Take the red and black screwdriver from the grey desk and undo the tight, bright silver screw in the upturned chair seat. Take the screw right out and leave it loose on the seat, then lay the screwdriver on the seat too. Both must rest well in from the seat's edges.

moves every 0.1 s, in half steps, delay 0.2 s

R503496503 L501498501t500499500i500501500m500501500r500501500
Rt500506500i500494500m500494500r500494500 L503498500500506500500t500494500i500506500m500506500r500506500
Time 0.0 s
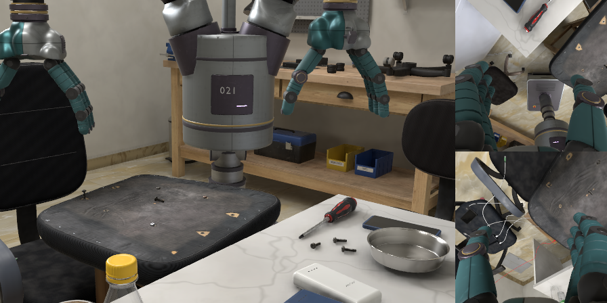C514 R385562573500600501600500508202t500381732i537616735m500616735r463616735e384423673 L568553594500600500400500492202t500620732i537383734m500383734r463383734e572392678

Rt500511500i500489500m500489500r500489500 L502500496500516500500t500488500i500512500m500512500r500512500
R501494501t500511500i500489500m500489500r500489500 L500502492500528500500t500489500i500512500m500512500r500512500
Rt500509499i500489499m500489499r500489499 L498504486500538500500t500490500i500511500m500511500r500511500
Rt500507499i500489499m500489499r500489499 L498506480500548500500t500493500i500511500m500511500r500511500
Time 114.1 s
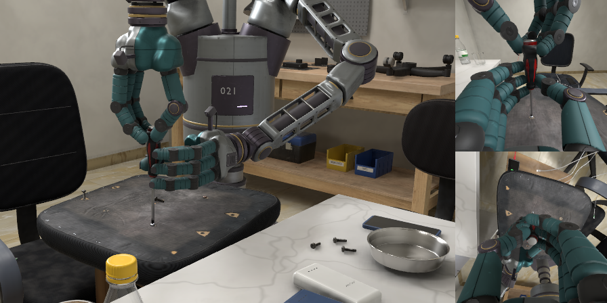C514 R456563552500600502407499537011t500483729i537499728m500523735r463521733e453424648 L459585557429499430430500571015t500522730i537473734m500479734r463485734e600533675

R498554504496464501500 L496526504503486497500e485522508
R497554505493464501500 L496528504503486497500e486518505
R497552505493470501500
R494552505
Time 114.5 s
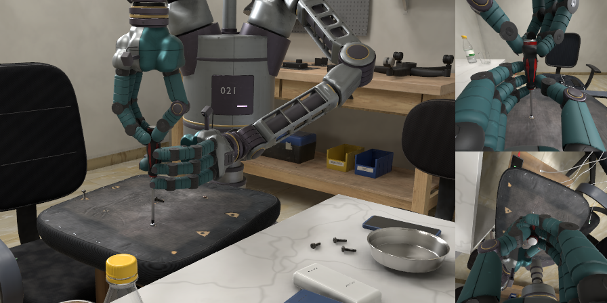C514 R457563552499600503403499523010t500485728i537499728m500523735r463523732e452425647 L458585558436499423423499564015t500522730i537473734m500478734r463485734e598536676

hold
hold
R496556504494476500500 L498528504502496496500e492506500
R497560505493468501500 L498528504502492496500e486506496
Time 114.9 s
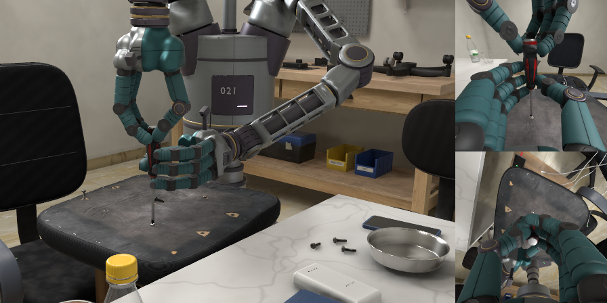C514 R457563551499600503403499522010t500485728i537499728m500523735r463523732e452425647 L458585558437499423423499563015t500522730i537473734m500479734r463485734e598536676

R496560504493472501500 L498528504503492497500e487506498
Le493506501
L500528503503500497500
hold
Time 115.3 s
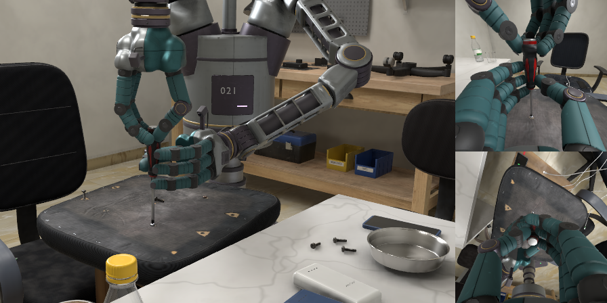C514 R457564551499600503401499517009t500485728i537499728m500523735r463523732e452426647 L458585558440499420420500560015t500521730i537473734m500478734r463486734e596536675

R494560505492478500500
R494560505492470500500 L498528504503494497500
R496562504493464501500 L498528504503490497500e485508498
R496562504493468501500 L498528504502492496500e485504495
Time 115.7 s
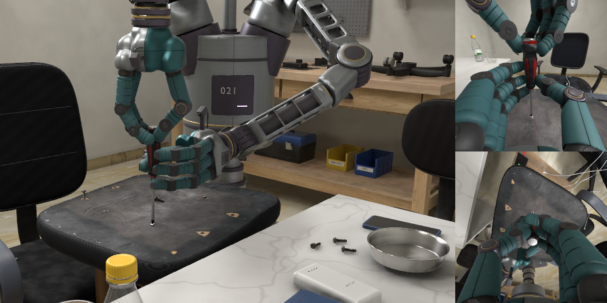C514 R457564552499600503401499514009t500485728i537499728m500523735r463523732e452426647 L458585558441499419419499559015t500521730i537473734m500478734r463486734e595536675

hold
Rt500512495i500499500 Lt500486494i500509497m500509497r500508497
Rt500511495i500498500m500488496r500496499 Lt500490496i500505499m500510497r500504499
Rt500490507i500510506m500498501r500506505 L501488510500500500500t500490496
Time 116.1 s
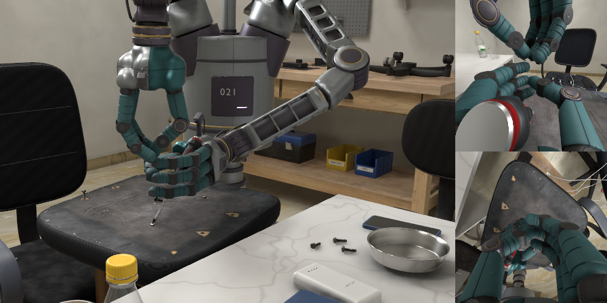C514 R457574551498600502400498502000t500495725i537499728m500517733r463508729e451428646 L458590557444501417417500556000t500506724i537486730m500484732r463498729e594537674

R500496506t500491507 Lt500489495i500503500m500511497r500502500
Rt500493506m500497501r500504505 L501500499t500489495i500502500m500512497r500502500
Rt500498503m500496500r500498502 Lt500489495i500502500m500513496r500502500
R501500504m500495500r500496500 L499496501t500489495r500502500
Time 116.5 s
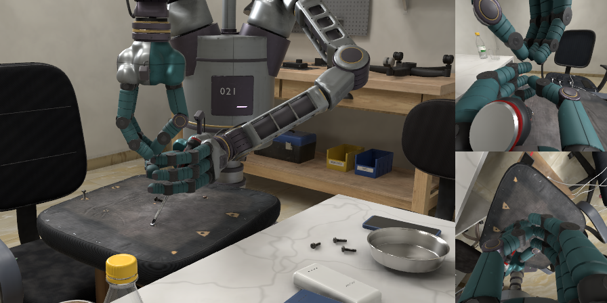C514 R457571552498600500400498500000t500489730i537508734m500516734r463513734e451425648 L458589558444501417417500556000t500505725i537491729m500483733r463501729e594537675

Rm500495500 Lt500494497i500499502m500511497r500500501
R501500504t500502499i500499500m500498499r500498499 Lt500499499i500496503m500508498r500497502
Rt500512494i500494497m500492496r500493497 Lt500503501i500493503m500505499r500494503
R500496503t500522489i500489495m500487494r500488495 L501496501t500507503i500491504m500502500r500493504
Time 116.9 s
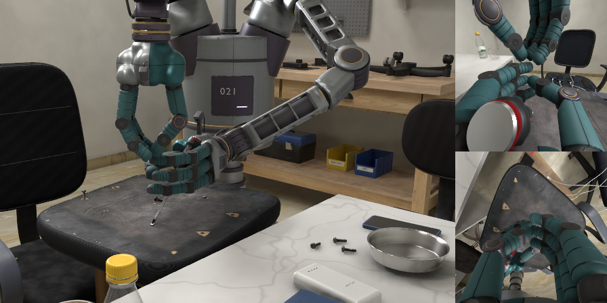C514 R457571551499600500400499500000t500489732i537508734m500514736r463510734e451425648 L458589558444500417417500556000t500506726i537492730m500483734r463502729e594537675

Rt500525487i500487494m500485493r500487494 Lt500510504i500490504m500499501r500493504
R500496503r500491496
Rt500517490i500497499m500485494r500497499 Lt500505502m500500501
Rt500512492i500502501m500486495r500502501
